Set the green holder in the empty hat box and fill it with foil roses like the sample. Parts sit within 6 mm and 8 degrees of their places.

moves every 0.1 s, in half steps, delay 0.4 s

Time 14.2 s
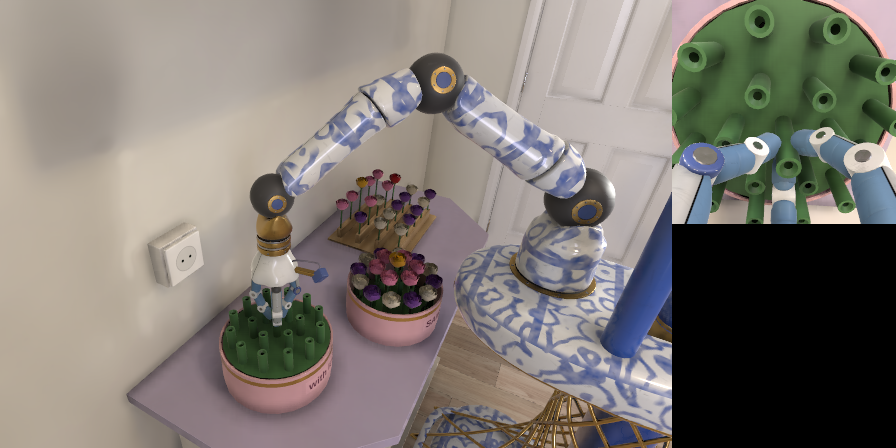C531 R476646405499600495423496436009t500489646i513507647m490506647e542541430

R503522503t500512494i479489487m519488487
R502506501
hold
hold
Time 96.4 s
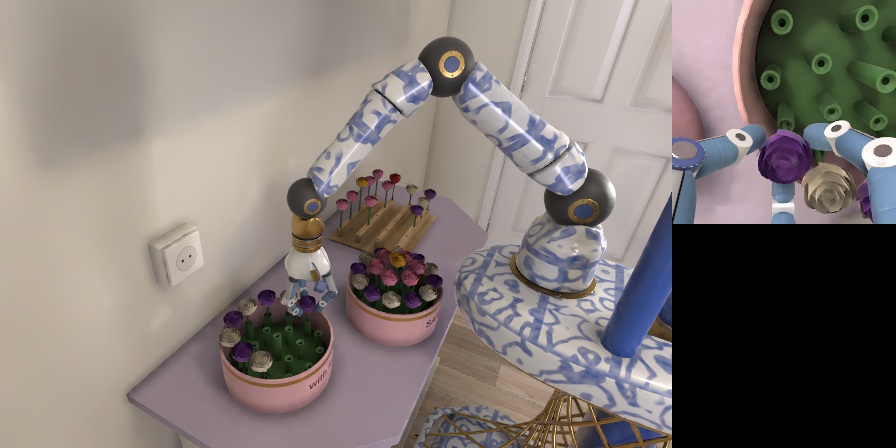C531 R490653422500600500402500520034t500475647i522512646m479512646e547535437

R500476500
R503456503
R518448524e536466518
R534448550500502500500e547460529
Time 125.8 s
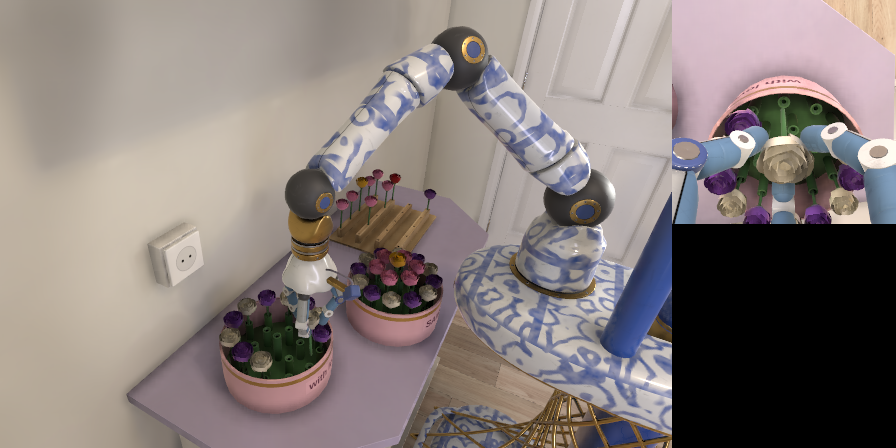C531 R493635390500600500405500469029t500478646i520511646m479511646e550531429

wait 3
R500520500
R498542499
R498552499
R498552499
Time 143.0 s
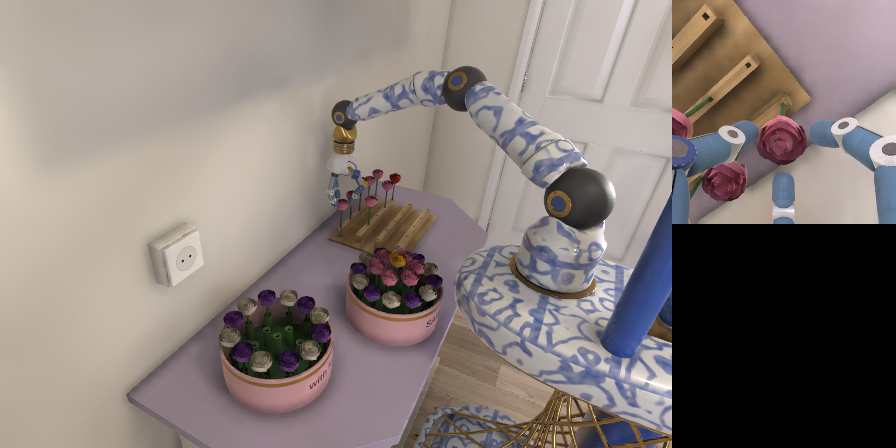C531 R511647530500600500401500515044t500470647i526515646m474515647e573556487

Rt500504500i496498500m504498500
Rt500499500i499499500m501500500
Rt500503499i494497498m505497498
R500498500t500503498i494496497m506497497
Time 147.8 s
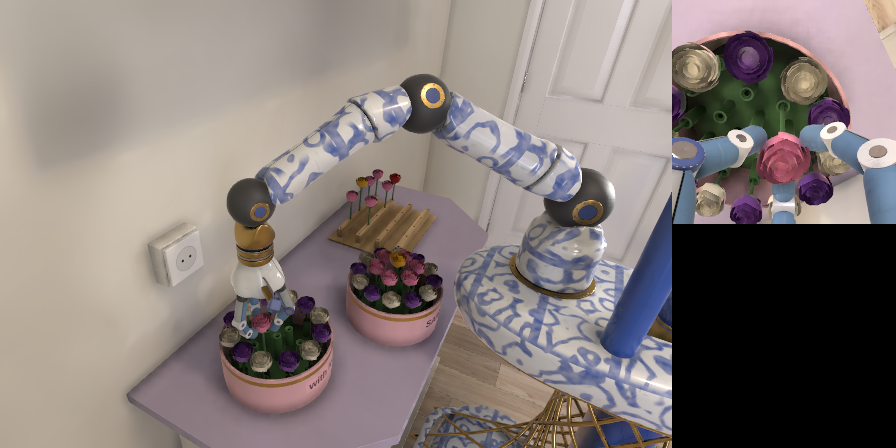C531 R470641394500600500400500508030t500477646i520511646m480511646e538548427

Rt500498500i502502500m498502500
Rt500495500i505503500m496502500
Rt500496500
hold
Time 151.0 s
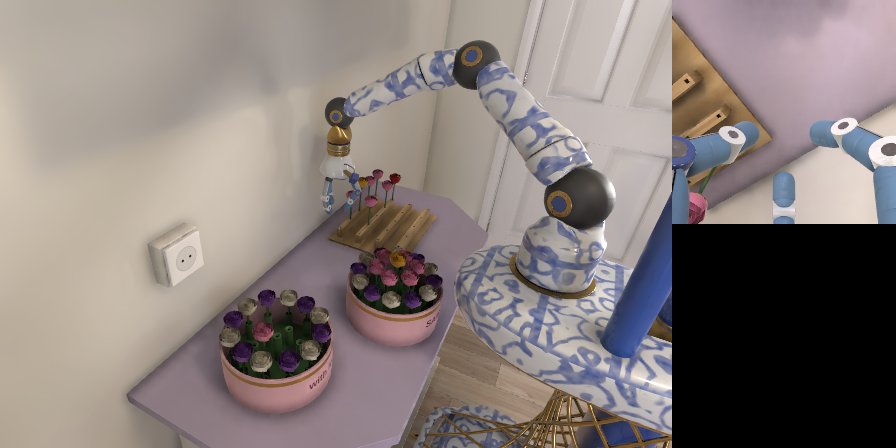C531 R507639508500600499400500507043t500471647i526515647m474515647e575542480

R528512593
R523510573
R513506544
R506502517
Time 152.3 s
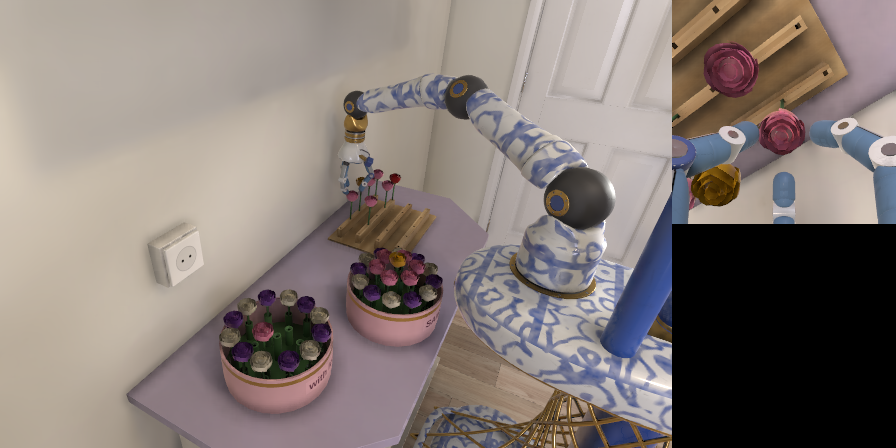C531 R519644544500600500400500507043t500471647i526515647m474515647e576561491

R500512500i496498500
Rt500505500i496497500m505497500
Rt500505500i496497500m504498500
Ri496497500
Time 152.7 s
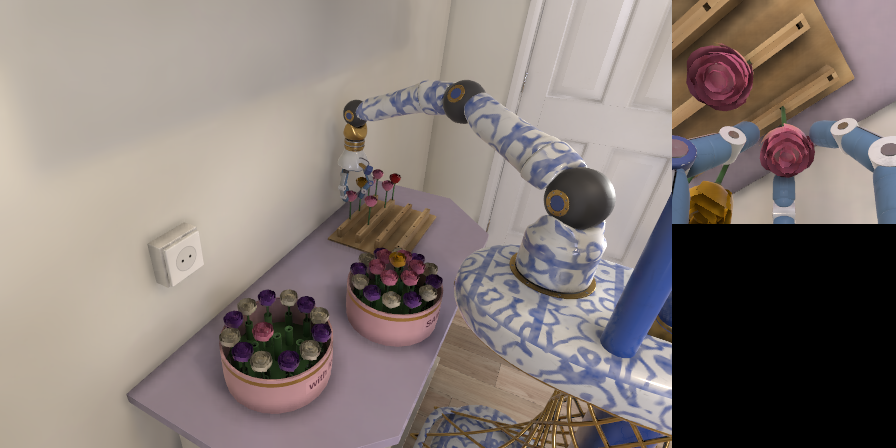C531 R519650544500600499400500507041t500472646i525515647m475514647e576564492

Rt500502499i496498498m504497498
R500496500t500503498i494497497m506496497
R500484500
R500466500t500504498e506488500
R499444497
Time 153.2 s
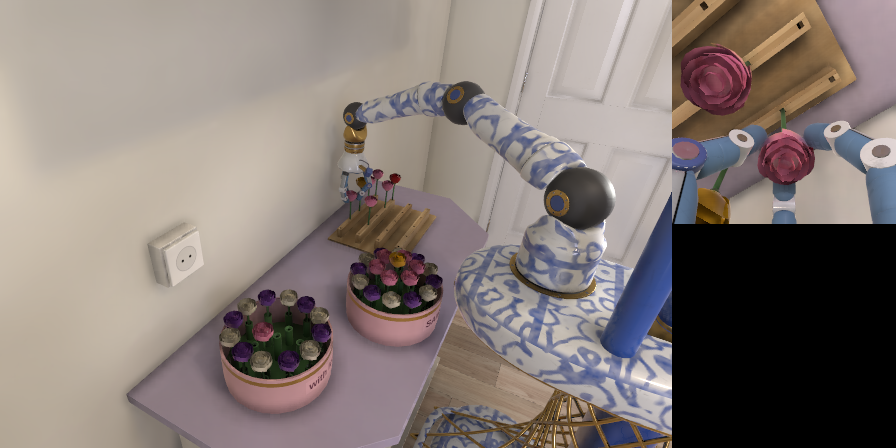C531 R519651544500600500400500507032t500477647i522513647m480512647e576565492

R497432490
R487436463
R473450431500498500500
R466462411
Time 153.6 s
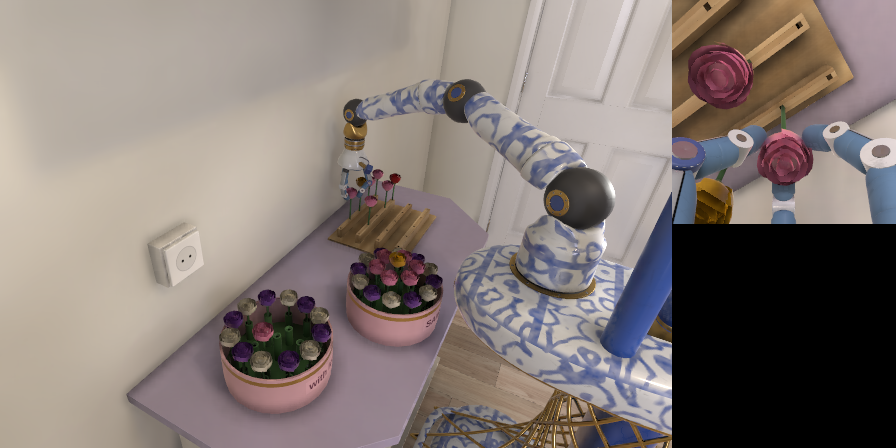C531 R519648544500600500400500507030t500477646i521512646m480511647e576563492

R464468402t500502499i497498499m505498498
R463472399498498499500t500503499i496498499e495454468
R461474397
R463476397m505497498
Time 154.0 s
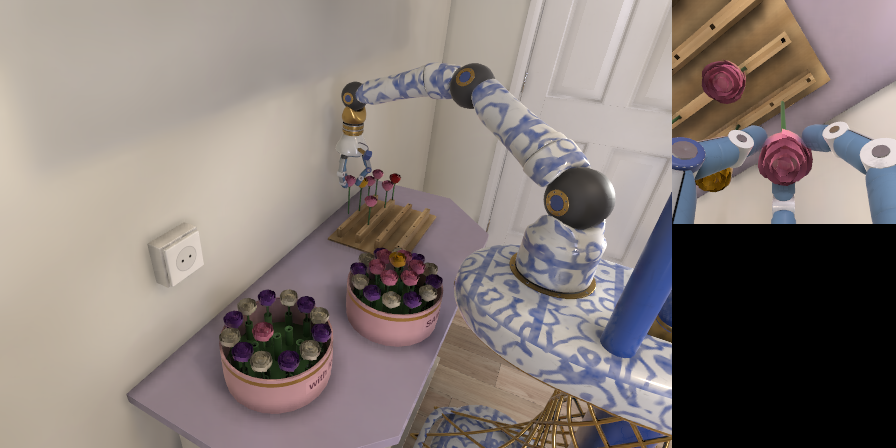C531 R516635537499600500400499506030t500477646i521512646m480511647e578553488

R463478397498498499500m504497498
R461480398t500502500i497499499
R461480398
R463482397498498499500m503498499e481480467
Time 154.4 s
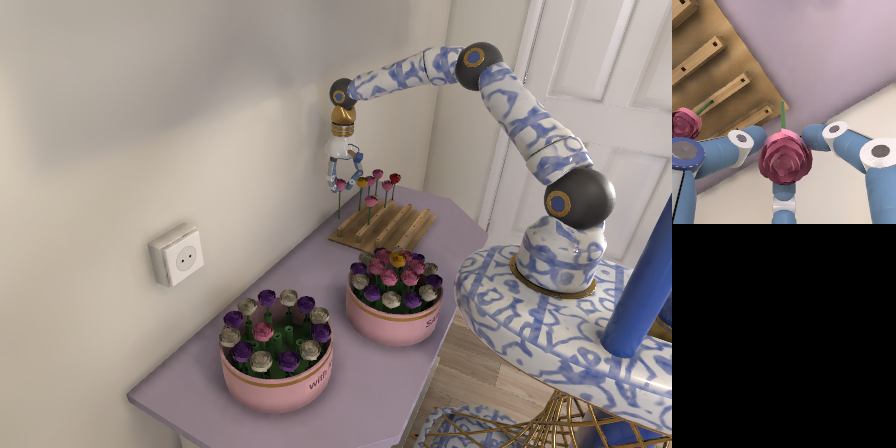C531 R508629516500600500400500505030t500477646i521512646m481511646e576542481

R464482395t500503499e478484468
R461484397499498502500e475488464
R461486397499498502500
R461486397498498499500
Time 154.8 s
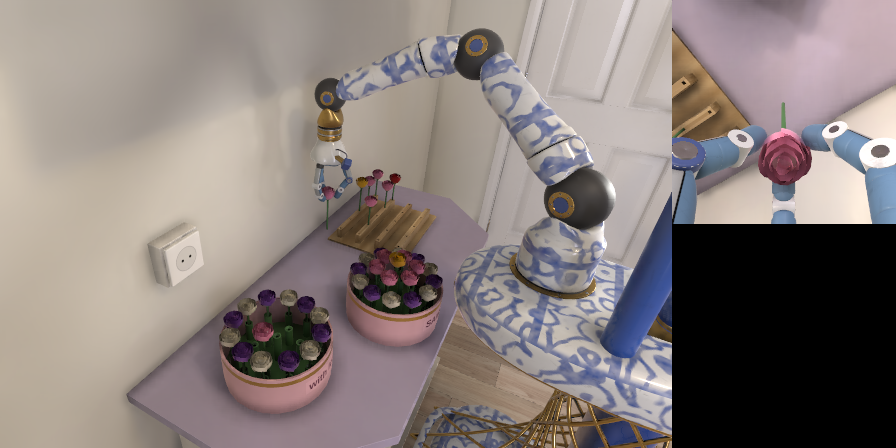C531 R499625494500600500400500504030t500477647i521512646m481511646e572535473

R461486397498498499500
R461490397
R463490397500496500500
R463492397
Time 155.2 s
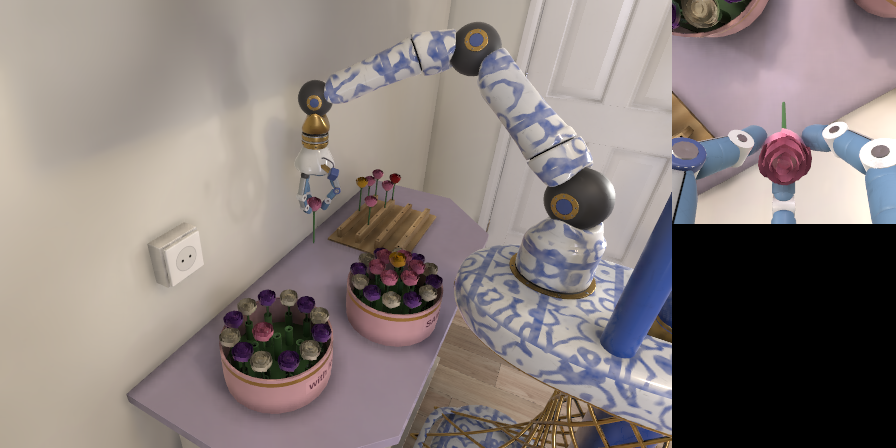C531 R492622475499600500400499503030t500477647i521512646m481511647e567532465

R461494397e461514459
R461496397e459518458
R461500397500498500500e458522453
R462502395e459526447
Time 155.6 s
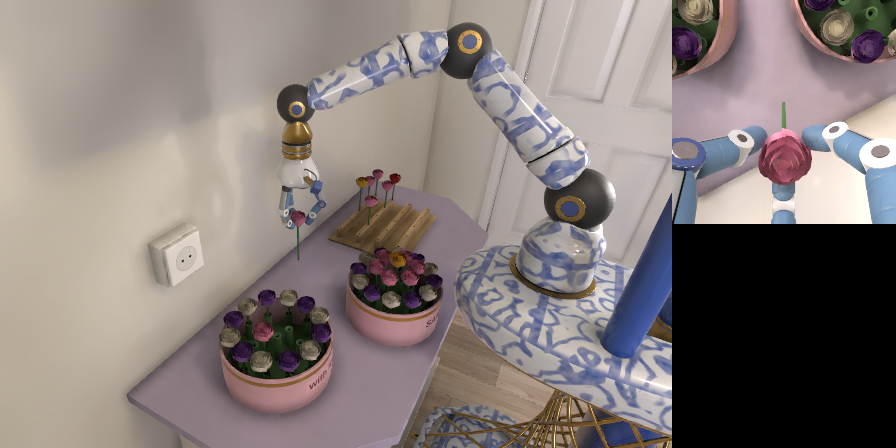C531 R484620453500600500400500502030t500477646i520512646m481511647e559532455

R463508397499498502500
R464516400499498502500
R467526409
R478536437
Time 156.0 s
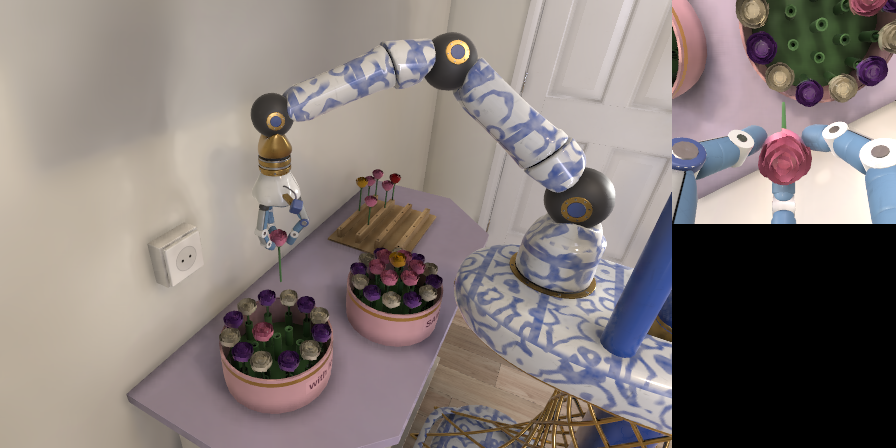C531 R474619429500600500400500500030t500477646i520512646m481511647e550536446

R487540467t500503498i496498498m504497498
R496526490t500504498m505497498
hold
hold
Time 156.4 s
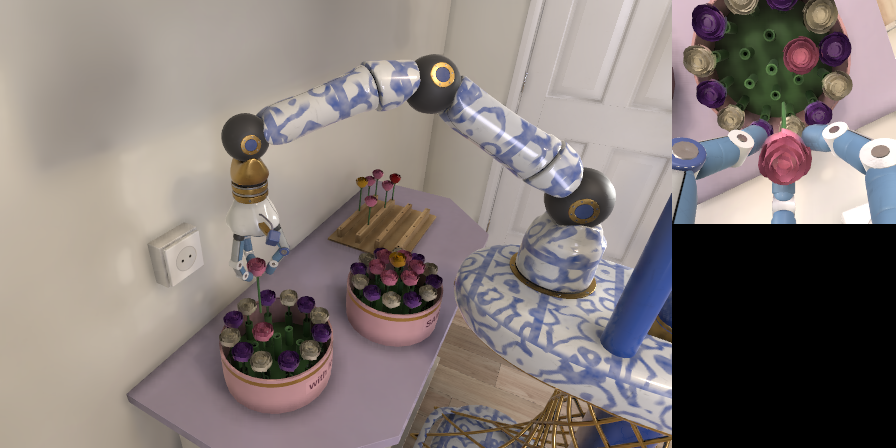C531 R466622408500600500400500499030t500477646i520512646m481511647e541543433

hold
R498522499
R498544499
R498556499
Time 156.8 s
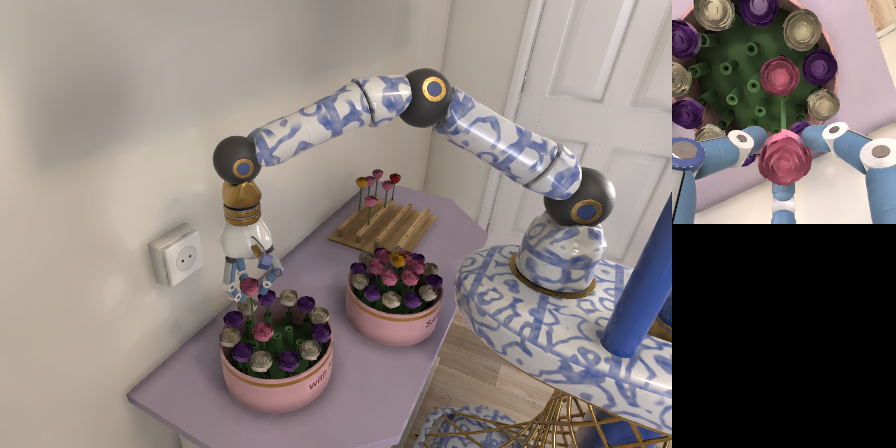C531 R465628404500600500400500499029t500478646i520512646m481511646e539547430

R500556500
R501558503
R501556503t500502499i498498499m504498498
R502538501t500501500i499499500m501499500
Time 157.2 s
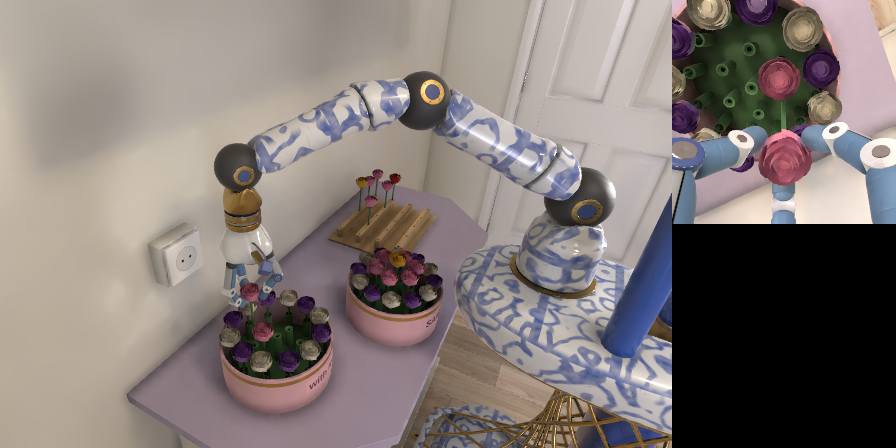C531 R464632403500600500400500499029t500478646i520512646m481511646e538549430

R502520501t500499500i501500500m499500500
R500506500t500499500i501501500m498501500
Rt500498500i502501500m498501500
Rt500498500i502502500m498501500
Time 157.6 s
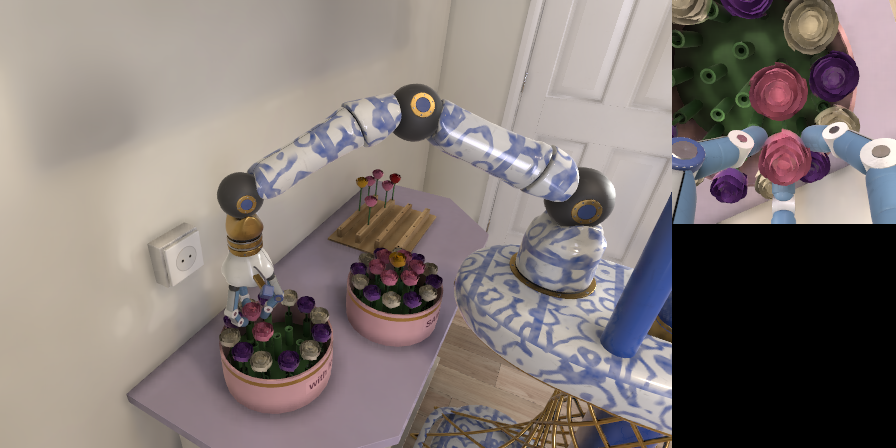C531 R464644404500600500400500499029t500478646i520512646m481511646e535554430

Rt500496500i503502500m496502500
Rm496503500
R500496500t500497500i502501500
R502478501t500498500i502501500m498502500e503494508
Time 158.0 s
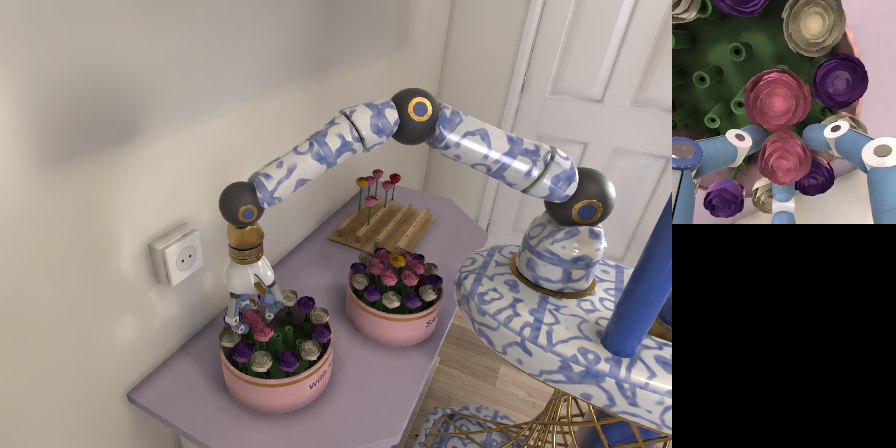C531 R464647404500600500400500499033t500476646i522512646m479512646e535555430

R502458505
R512448524500498500500
R523450546500496500500
R535458570498490499500
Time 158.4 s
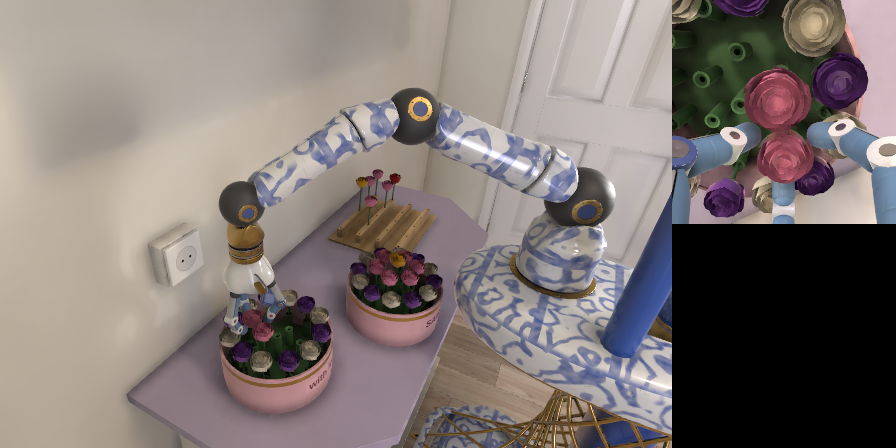C531 R464647404500600500400500499040t500472646i524514646m475514646e535555430

R543470588498484499500
R548482596501482498500
R549488599501482498500
R547492598501484498500e548474562
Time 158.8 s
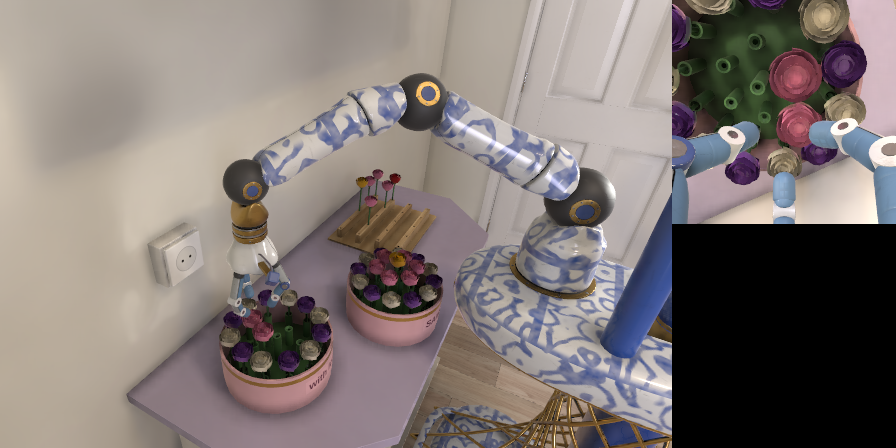C531 R467637408499600500400499497043t500471646i526515646m475515646e539548435

R547494598500484500500e548480562
R549496599500482500500
R550500597501482498500
R548500596501482498500
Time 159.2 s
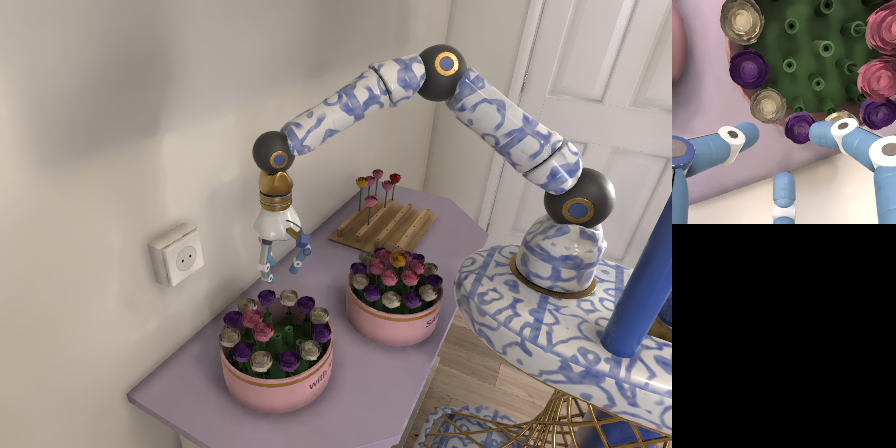C531 R477633428499600500401499485043t500471646i526515646m475515646e549539448

R547502598501482498500
R547504598500482500500
R549504599500482500500e548502547
R549506599501482498500e546506546
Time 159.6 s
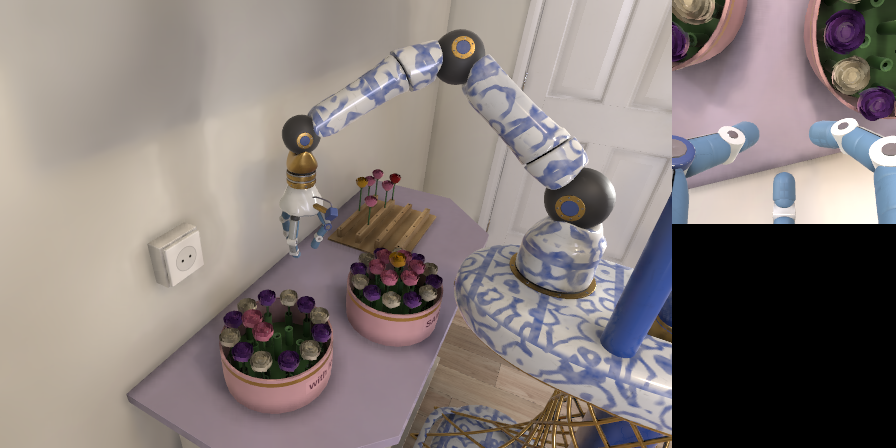C531 R487632448499600500404499473043t500471646i526515646m475515646e560534460

R547506598501482498500e544508541
R548508596502482501500e543510538
R548510596502482501500
R550510597500482500500
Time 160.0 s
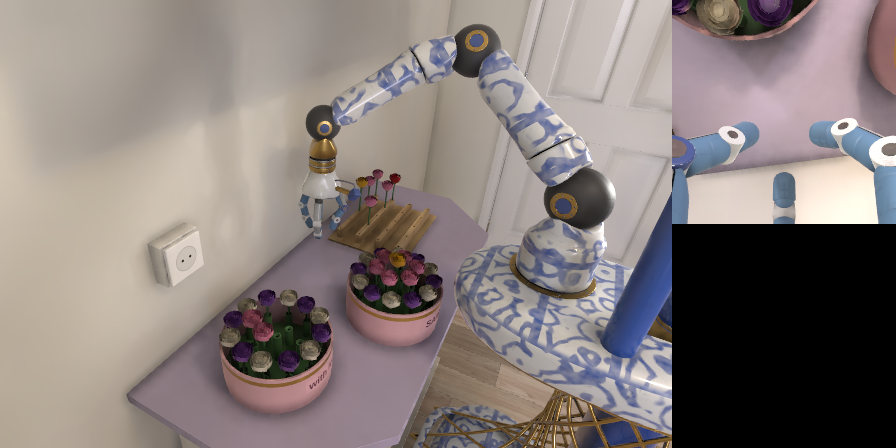C531 R498633469499600499408499460043t500471646i526515646m475515646e570533469

R547510598500482500500
R548512596500484500500
R548512596503484499500
R550514597503482499500e534530535
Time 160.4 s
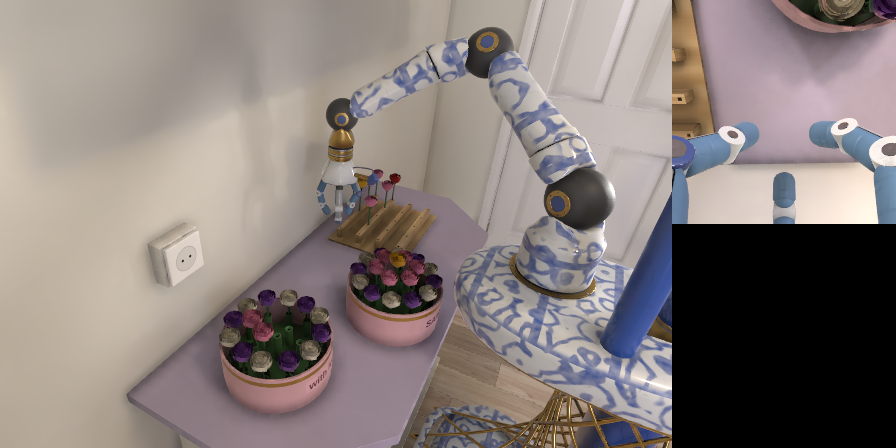C531 R508635489500600500415499448043t500471646i526515646m475515647e579536478

R548516596502482501500e533536537
R548518596500484500500
R544520590502486501500
R536522572
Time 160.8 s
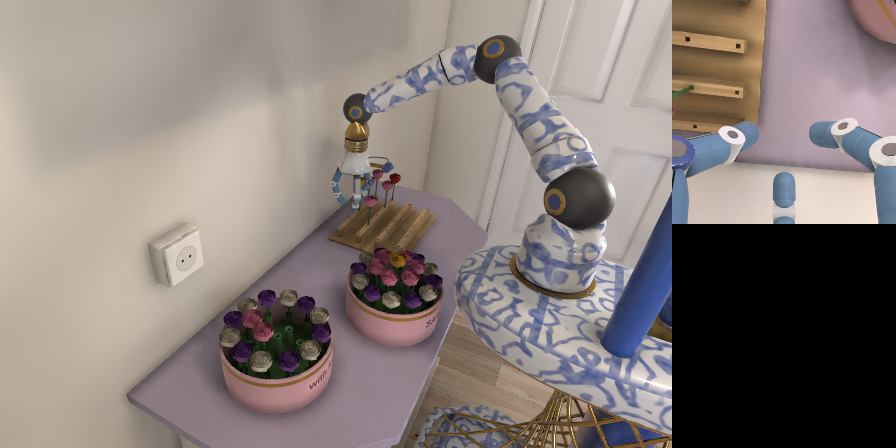C531 R519637510500600499422499437043t500471646i526515646m475515647e587540485

R525520551
R514512525
R505504509
hold
